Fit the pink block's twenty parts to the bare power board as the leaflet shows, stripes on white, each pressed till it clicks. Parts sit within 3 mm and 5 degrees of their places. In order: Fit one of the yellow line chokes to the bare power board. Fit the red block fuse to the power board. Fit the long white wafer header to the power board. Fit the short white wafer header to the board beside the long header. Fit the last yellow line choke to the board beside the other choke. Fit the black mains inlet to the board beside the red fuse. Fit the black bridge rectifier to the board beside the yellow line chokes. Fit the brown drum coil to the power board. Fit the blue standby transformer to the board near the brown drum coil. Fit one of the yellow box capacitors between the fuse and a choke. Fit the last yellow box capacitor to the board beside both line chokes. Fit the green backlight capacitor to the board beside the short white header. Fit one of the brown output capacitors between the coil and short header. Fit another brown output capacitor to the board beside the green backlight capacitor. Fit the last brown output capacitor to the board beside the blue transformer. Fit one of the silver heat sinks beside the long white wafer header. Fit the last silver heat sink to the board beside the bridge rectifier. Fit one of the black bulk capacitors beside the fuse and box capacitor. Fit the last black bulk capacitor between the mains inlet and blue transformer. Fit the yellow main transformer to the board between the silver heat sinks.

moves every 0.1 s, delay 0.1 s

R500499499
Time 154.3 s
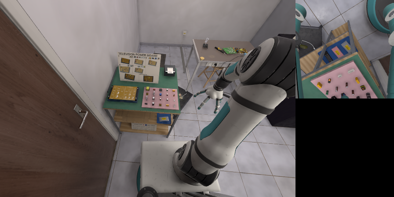C554 R608665369500600500400500498158t500410647i585472647m553573647r447573647l415472647e568537302

B503502500
B512506500
B524511500
B535516500
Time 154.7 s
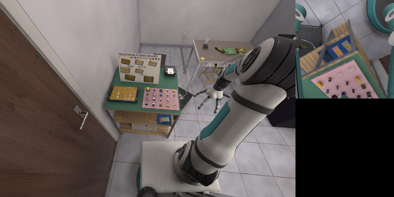C554 R608665369500600500400500498158t500410647i585472647m553573647r447573647l415472647e568537304

B541520500
B543521500
B542520500
B537517500
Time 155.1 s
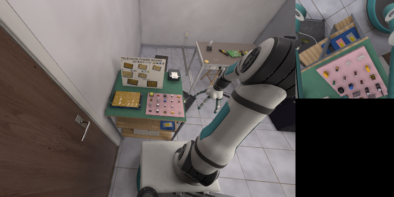C554 R609665368500600500400500498158t500410647i585472647m553573647r447573647l415472647e569537302

B528513499
B516508499
hold
hold
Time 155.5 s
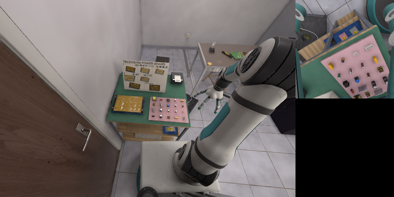C555 R609665367500600500400500498158t500410647i585472647m553573647r447573647l415472647e569536300

hold
hold
hold
hold
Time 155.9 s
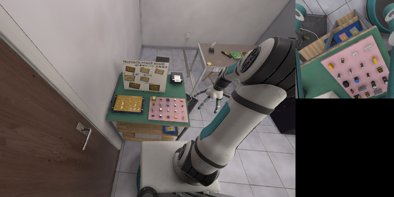C554 R608665369500600500400500498158t500410647i585472647m553573647r447573647l415472647e568537302

hold
hold
R493502498500498500500t500503500i497501500m498498500r502498500l503501500
R485505497500495500500t500506500i494502500m496495500r504495500l506502500
R479508496500493500500t500509500i492503500m495493500r505493500l508503500
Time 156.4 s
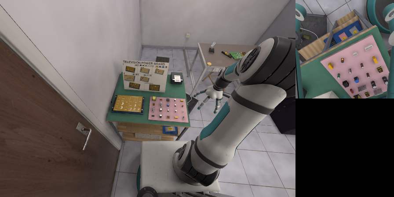C554 R606666368500600500400500495158t500412647i583473647m552571647r448571647l417473647e567536302

R476509496500492500500t500510500i491503500m494492500r506492500l509503500
R474510496501491500500t500509500i490503500m494492500r506492500l510503500
R474511495500491500500t500507500i490503500m494491500r506491500l510503500
R474511495500491500500t500505500i490503500m494491500r506491500l510503500
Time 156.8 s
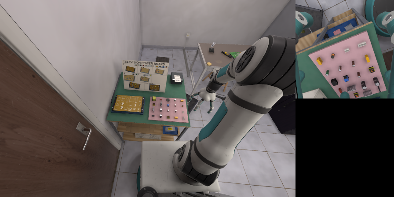C554 R596671367500600500402500483135t500424647i572477647m544561647r456561647l428477647e564536302

R474511496500491501500t500505500i490503500m494491500r506491500l510503500
R474511496500491501500t500506500i490503500m494491500r506491500l510503500
R475511495500491500500t500507500i490504500m494491500r506491500l510504500
R475511496501491500500t500508500i489504500m493491500r507491500l511504500
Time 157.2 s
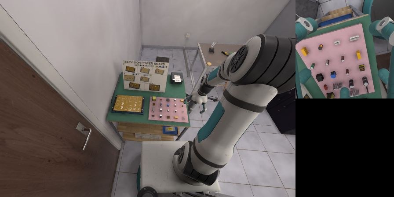C554 R584676365500600500405500469113t500431647i560480647m537550647r463550647l440480647e561536304

R475511496501491500500t500509500i489504500m493491500r507491500l511504500
R475512495500491501500t500509500i489503500m493491500r507491500l511503500
R475512495500491501500t500509500i489503500m493491500r507491500l511503500
R475512496500491500500t500508500i489503500m493490500r507490500l511503500
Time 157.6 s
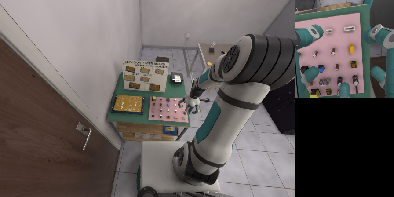C554 R573681364500600500410500456088t500442647i547485647m529540647r471540647l453485647e558536306

R475512496500491500500t500509500i489504500m493490500r507490500l511504500
R476513496500491501500t500510500i489504500m493490500r507490500l511504500
R476514496500491501500t500511500i489504500m493490500r507490500l511504500
R476514496501491500500t500511499i488504499m493490499r507490499l512504499
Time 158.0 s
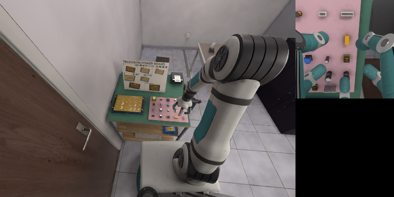C554 R562687362500600499417500444062t500454647i534489647m521528647r479528647l466489647e554538310

R477514496501491500500t500511499i494502499m496495499r504495499l506502499
R477515496500491501500t500511500i494502500m497496500r503496500l506502500
R478516496500491501500t500511500i497501500l503501500
R480518496500491500500t500502499i495502498m497496498r503496498l505502498
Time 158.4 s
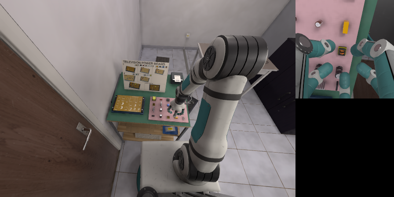C554 R552694361500600500425500433041t500468647i525492647m516521647r484521647l475492647e550541316

R483519496500492500500t500511495i482506491m489484491r511484491l519506491
R488517498501493501500t500502500i500500501m500501500r500501500l500500501
R494513499501494501500i504498502m503504502r497504502l495498502
R499507498t500499503i509497504l491497504
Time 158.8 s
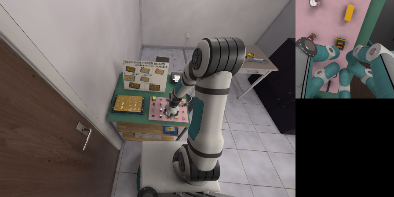C554 R545702360500600500434500425024t500475645i517495644m511515644r489515644l483495644e547545322

Rt500506497i491503495m495493495r505493495l509503495
R501500499t500500501i502500501m501501501r499501501l499500501
Rt500500501i503499501l497499501
Rt500498502
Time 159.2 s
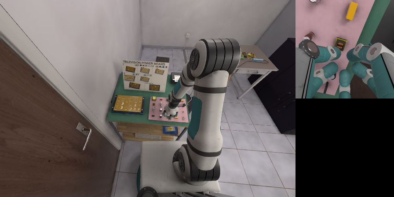C554 R545703360500600500435500424027t500476646i519494645m512516645r488516645l481494645e546546323

hold
hold
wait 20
R501498498
hold
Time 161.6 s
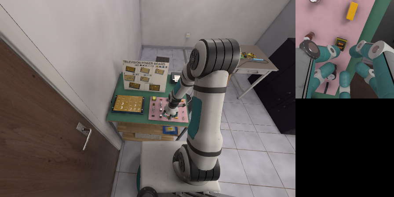C554 R545703360500600500435500424033t500475647i524492646m514520647r486520647l476492646e547546322

hold
hold
R505501505
R508506509
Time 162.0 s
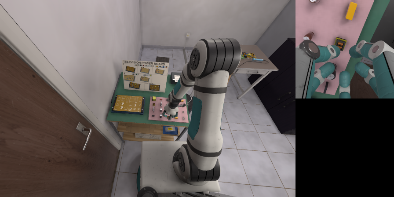C554 R546703361500600500435500424033t500475647i524492646m514520647r486520647l476492646e547546323

R506518507
R502528502
R501525499500500500500
R501515498
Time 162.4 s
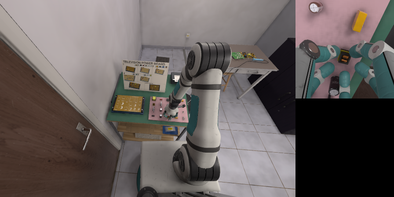C554 R547713362500600500435500424033t500475647i524492646m514520647r486520647l476492646e548554331

R501506499
hold
R500499499
Rt500502500i499500500m499498500r501498500l501500500
Rt500506500i496501500m497496500r503496500l504501500
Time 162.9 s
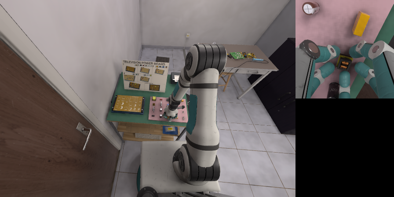C554 R547715362500600500435500424033t500475647i524492646m514520647r486520647l476492646e548555333

Rm497496500
Rt500506500i496502500m497496500r503496500l505502500
Rt500506500i496502500m497496500r503496500l505502500
Rt500504500i496502500m497495500r502497500l505502500
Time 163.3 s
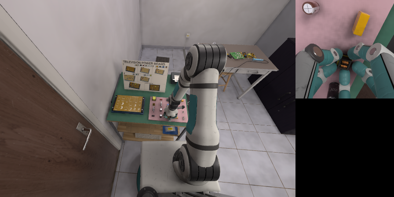C554 R547715362500600500435500424021t500482647i519494647m511515647r488516647l481494647e548555333

Rt500500499i495501500m496495500r500499499l505502500
Ri495501500m499499499l501500500
Ri495501500
Rt500501499i499500499m498498498r502499499l503501498
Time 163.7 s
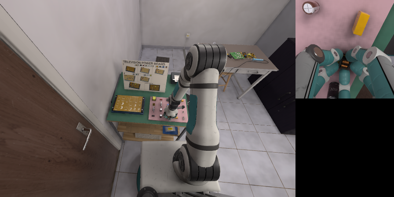C554 R547715362500600500435500424021t500481647i515495647m510513647r488516647l483494648e548555332

Rt500513493i485505490m488484489r511486490l518507489
Rt500523486i471510477m480472476r520473477l532511476
R501498499t500529479i463513466m475466464r524467466l539513465
R501494499t500528480m475466464r524468467l538514466
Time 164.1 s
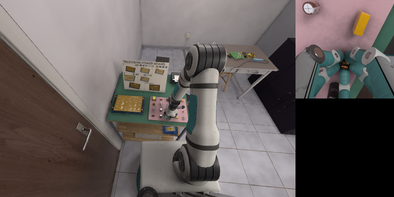C554 R547715362500600500435500424015t500485645i512495645m509512646r489513646l487493646e548555332

R501487499l535517467
R501477499i465512468m476466465l532520468
R498471500t500526481m478465465r526470467l532522468
R484473507
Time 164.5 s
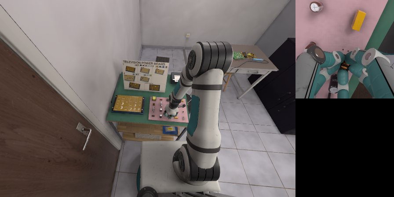C554 R546706363500600500435500424015t500486645i512497645m507513646r487512646l489492645e547548326

R469479516r527470467l531523468
R460488521
R456495522r528470467l531524468
R456499522
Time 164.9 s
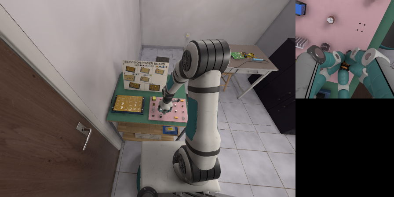C554 R530700371500600500435500424015t500486645i512497645m508513646r488513646l489492645e539548324

R456500522i465510468m479464465r528470466l530525468
R456499521
R456499521l530526468
R456499522
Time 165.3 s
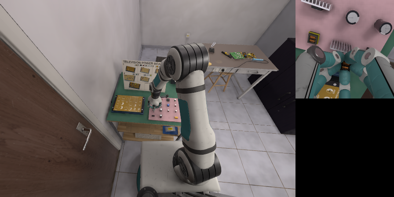C554 R510701380501600500435500424015t500488644i510491645m513508646r495518645l487500645e529553327

R456499522i468518468m471469463r519463466l533513470
R456499522i468517469m465481469r507458468l531494477
R456499522t500520484m467481469r502462473l526484482
R456499521t500519486i471518473m469484473r499464478l523484486
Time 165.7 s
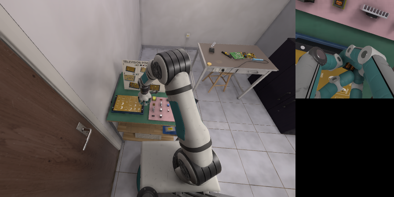C554 R490701390500600500435500424018t500491642i509488644m518497642r512520640l497516635e519560331

R456499521t500517488i473518475m470486476r497467481l521485488
R456499522m469486476
R457499522t500518487i472518474m469485475r498466480l522485487
R457499522t500519486i471518473m468485474r499466479l522485485
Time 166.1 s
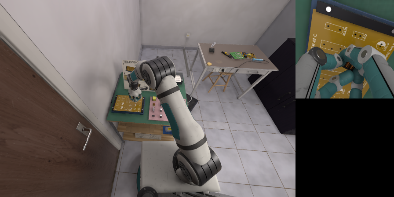C554 R471701400500600500435500424018t500490643i509488644m518496642r512519640l497516636e510571334

R456499521i470519472m468484473r499465478l523485484
R456500521t500521484i469519470m467483471r500464476l525485483
R458503521i468519469m467483470r500464475l525485482
R468509516
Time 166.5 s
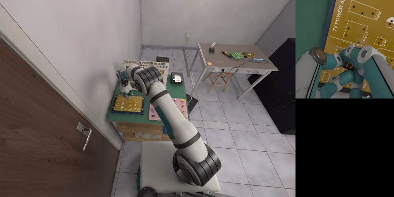C554 R451701409500600499435500424018t500490643i509488644m518496642r513519640l497516635e501587337

R479513510
R490512505
R498509501
R501504499
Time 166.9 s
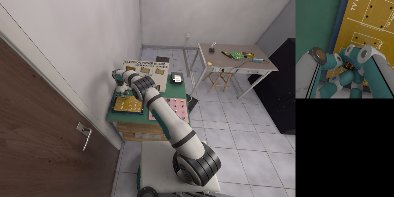C554 R445707412500600500435500424018t500490643i509488644m518496642r513519640l497516635e499598338

hold
hold
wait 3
R502498499
hold
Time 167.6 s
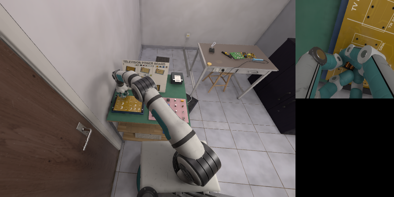C554 R445707412500600500435500424018t500490643i509488644m518496642r513519640l497516635e499598339

R501498499
hold
hold
R501499499501504500500
R501499499501509499500
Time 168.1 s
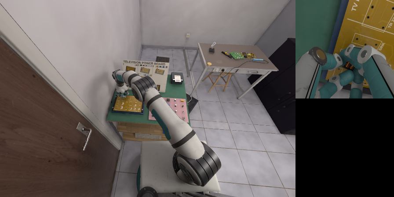C554 R445707412500600500433500426018t500490643i509488644m518496642r513519640l497516635e499597338

R502498500501515499500
R502499500502520499500
R502499500503525498500
R502499499503528498500
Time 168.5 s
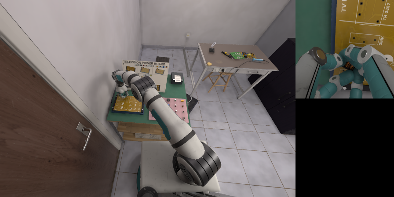C554 R446707413503600503415504448018t500490643i509488644m518496642r513519640l497516635e498597338

R502500499503530498500
R502500499503532497500
R501500499503532497500
R501500499504531498500
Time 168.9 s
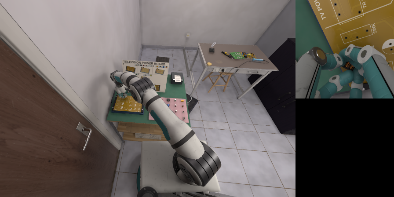C554 R446708413508600504401509493018t500490643i509488644m518496642r513519640l497516635e497599337

R501500499504531498500
R501499498503530498500
R501499498502527498500
R501499498502523498500
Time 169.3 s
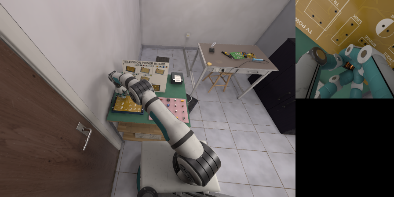C554 R446708413514599504408511537018t500490643i509488644m518496642r513519640l497516635e495603337

R501500499502517499500
R501499499502511499500
R502499498501506499500
R501499498500502500500
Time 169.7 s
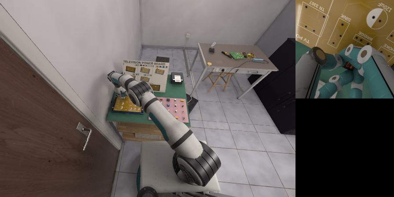C554 R446709413516599504416512554018t500490643i509488644m518496642r513519640l497516635e495605337

hold
hold
R502499499
R502500499500500501500
R502501499
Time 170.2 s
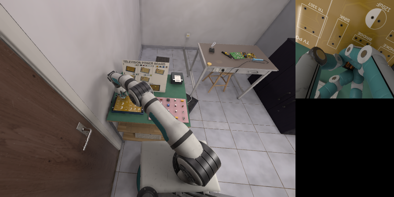C554 R447709413516599504417511554018t500490643i509488644m518496642r513519640l497516635e495605337

R501502499
R501503499
R501503498
Rl524486483
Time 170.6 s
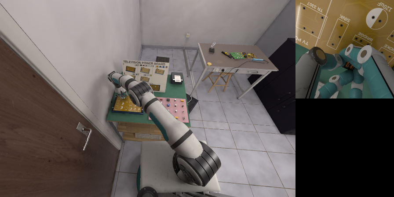C554 R446710413515599504416511554018t500490643i509487644m518495642r513519639l498515635e495606338

R501503498
hold
hold
R502500499
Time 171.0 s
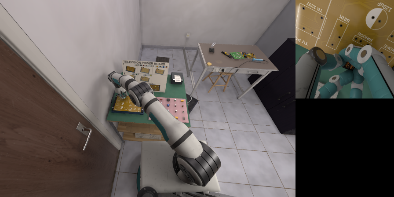C554 R446710413515599503416511554018t500490643i509487644m518495642r513518639l498515635e495606338

R502498499
R502497498
hold
R501499498
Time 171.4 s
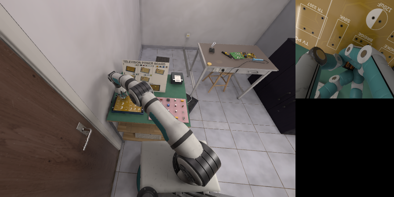C554 R447709413515599503416511554018t500490643i509487644m518495642r513519639l498515635e495605337

R501501498
R501502499
R501503499
hold
